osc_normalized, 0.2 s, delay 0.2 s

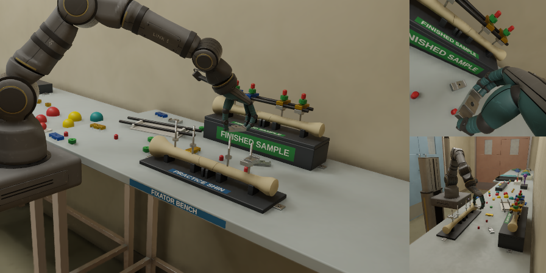R 464 -375 126, 0 0 -100, 88 -48 0, 48, tips 13 8 104, 20 69 105, 5 68 105. Base. Camera -409 -929 423, 76 57 -31, 62 -78 7

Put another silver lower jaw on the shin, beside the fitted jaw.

[-0.196, -0.095, 0.067, -0.006, -0.002, 0.231, 0.18, 0.000, 0.000, 0.000, 0.000, 0.000, 0.000, 0.000, 0.000, 0.000, 0.000, 0.000, 0.000]
